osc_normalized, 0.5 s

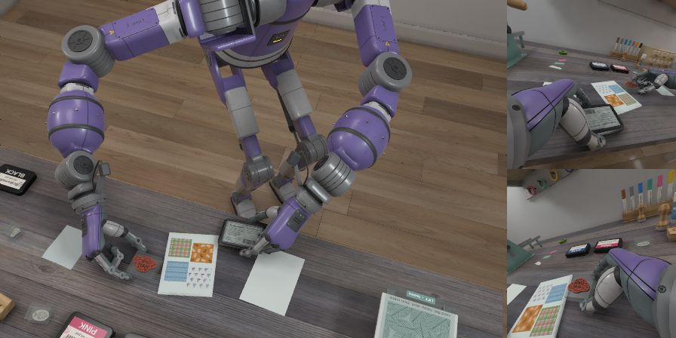R 471 -565 13, 56 56 -62, 70 -71 0, 31, tips 15 15 125, 15 78 126, 6 44 74, -10 40 66. L 523 -324 14, -45 -54 -71, -77 64 0, 45, tips 15 -6 124, 15 -88 125, 6 -43 74, -10 -40 66. Camera 975 -540 878, -56 28 -78, 44 90 0

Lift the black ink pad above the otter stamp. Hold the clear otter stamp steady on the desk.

[0.002, 0.000, 0.042, 0.000, 0.000, 0.000, 0.70, 0.013, 0.166, -0.043, 0.022, -0.174, -0.053, 0.000, 0.000, -0.037, 0.000, 0.000, -0.036, 0.000, -0.001, 0.087, 0.000, 0.000, 0.000, 0.39, -0.001, -0.038, -0.001, -0.001, 0.035, -0.001, 0.000, 0.000, -0.033, 0.000, 0.000, -0.037]
